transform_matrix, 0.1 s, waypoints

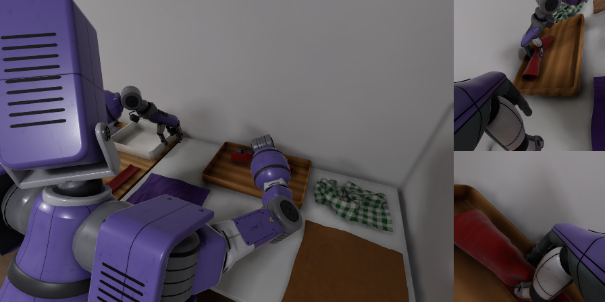R 725 -156 808, 18 0 -98, 96 23 18, 14, tips 18 25 125, 21 57 125, 4 51 128, -13 49 122. L 555 162 932, 0 0 -100, -65 76 0, 21, tips 15 -21 124, 15 -72 125, 6 -44 74, -10 -40 66. Base. Camera -47 -364 1468, 71 34 -61, 41 -91 -3
right matrix: -0.225 0.957 0.183 0.725 0.973 0.229 -0.002 -0.156 -0.043 0.177 -0.983 0.808; gripper: 0.014; thumb: 0.018 0.025 0.125; index: 0.021 0.057 0.125; middle: 0.004 0.051 0.128; ring: -0.013 0.049 0.122
left matrix: -0.764 -0.645 0.000 0.555 -0.645 0.764 0.000 0.162 0.000 0.000 -1.000 0.932; gripper: 0.021; thumb: 0.015 -0.021 0.124; index: 0.015 -0.072 0.125; middle: 0.006 -0.044 0.074; ring: -0.010 -0.040 0.066
base: 0.000 0.000 0.000

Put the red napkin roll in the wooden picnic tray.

right matrix: -0.223 0.952 0.208 0.728 0.974 0.229 -0.001 -0.156 -0.048 0.202 -0.978 0.807; gripper: 0.000; thumb: 0.016 0.043 0.121; index: 0.020 0.050 0.123; middle: 0.005 0.042 0.124; ring: -0.013 0.047 0.122
left matrix: -0.770 -0.638 -0.004 0.555 -0.638 0.770 0.001 0.161 0.003 0.003 -1.000 0.932; index: 0.015 -0.071 0.126
